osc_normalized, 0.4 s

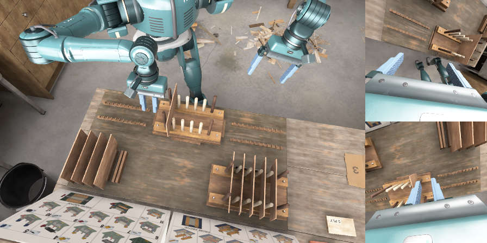R 454 -182 224, 21 -12 -97, -50 -87 0, 26. L 488 211 275, 9 -33 -94, -39 -88 27, 110. Base. Camera 841 -198 874, -42 14 -90, 32 95 0

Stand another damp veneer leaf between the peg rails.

[0.202, -0.532, -0.063, 0.000, 0.000, 0.000, 0.53, 0.000, 0.000, 0.000, 0.000, 0.000, 0.000, -0.99, 0.000, 0.000, 0.000]
